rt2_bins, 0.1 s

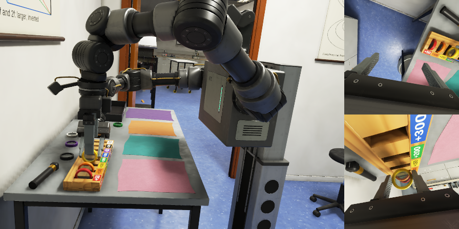R 586 80 69, 6 71 -71, -100 9 0, 50. L 560 327 212, 0 0 -100, 0 -100 0, 110. Base. Camera 499 1008 464, -19 -95 -25, -98 18 9

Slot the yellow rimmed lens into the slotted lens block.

0 128 128 126 128 128 128 149 128 128 128 128 128 128 0 128 128 128
